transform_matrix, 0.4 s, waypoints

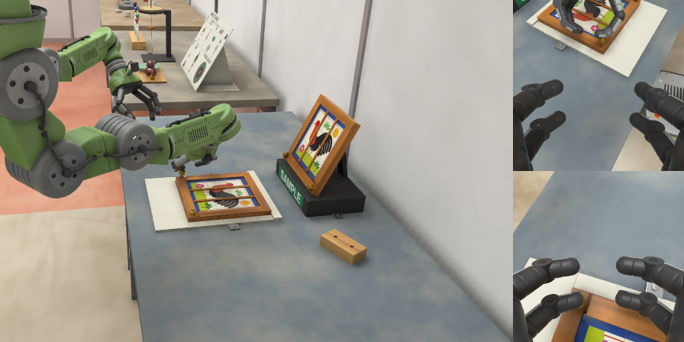R 560 178 860, -4 71 -71, 100 5 0, 31, tips 18 -24 131, 18 24 131, -18 24 131, -18 -23 130. L 494 337 945, 18 -68 -71, -97 -26 0, 70, tips 18 43 145, 18 -43 145, -18 -43 145, -18 42 146. Base. Camera -26 -1060 1510, 50 75 -44, 85 -53 7
right matrix: -0.034 0.999 -0.037 0.560 0.707 0.050 0.706 0.178 0.707 -0.002 -0.708 0.860; gripper: 0.031; thumb: 0.018 -0.024 0.131; index: 0.018 0.024 0.131; middle: -0.018 0.024 0.131; ring: -0.018 -0.023 0.130
left matrix: 0.183 -0.967 0.179 0.494 -0.683 -0.256 -0.684 0.337 0.707 0.003 -0.707 0.945; gripper: 0.070; thumb: 0.018 0.043 0.145; index: 0.018 -0.043 0.145; middle: -0.018 -0.043 0.145; ring: -0.018 0.042 0.146
base: 0.000 0.000 0.000

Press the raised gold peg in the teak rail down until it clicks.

right matrix: -0.034 0.999 -0.035 0.555 0.707 0.049 0.706 0.181 0.706 -0.001 -0.708 0.856; middle: -0.018 0.024 0.130; ring: -0.018 -0.024 0.130
left matrix: 0.183 -0.967 0.178 0.494 -0.684 -0.256 -0.683 0.337 0.706 0.003 -0.708 0.945; thumb: 0.018 0.043 0.146
